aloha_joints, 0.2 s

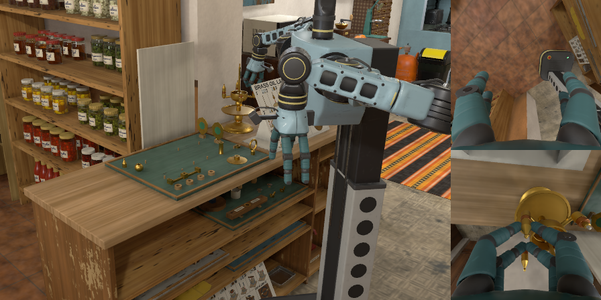R joints 75 126 -100 69 110 -61 -105, 86 -777 207, 15 -16 -98, 73 68 0, 10, tips 19 -13 131, 19 14 131, -19 6 128, -19 -5 128. L joints 93 116 -74 133 -78 105 -72, 262 428 336, 0 0 -100, 0 -100 0, 112, tips 19 66 131, 19 -66 131, -19 -66 131, -19 66 131. Torso joints 783. Base. Camera 552 1350 751, -15 -92 -37, -99 16 1
[1.624, 2.018, -1.292, 2.316, -1.362, 1.826, -1.249, 1.00, 0.019, 0.066, 0.131, 0.019, -0.066, 0.131, -0.019, -0.066, 0.131, -0.019, 0.066, 0.131, 1.314, 2.206, -1.742, 1.203, 1.922, -1.069, -1.836, 0.09, 0.019, -0.013, 0.131, 0.019, 0.014, 0.131, -0.019, 0.006, 0.128, -0.019, -0.005, 0.128, 0.783, 0.000, 0.000, 0.000]

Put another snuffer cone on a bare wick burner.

[1.624, 2.018, -1.292, 2.316, -1.362, 1.826, -1.248, 1.00, 0.019, 0.066, 0.131, 0.019, -0.066, 0.131, -0.019, -0.066, 0.131, -0.019, 0.066, 0.131, 1.313, 2.207, -1.740, 1.205, 1.921, -1.069, -1.835, 0.00, 0.019, -0.012, 0.130, 0.019, 0.011, 0.130, -0.019, 0.005, 0.128, -0.019, -0.004, 0.128, 0.783, 0.000, 0.000, 0.000]
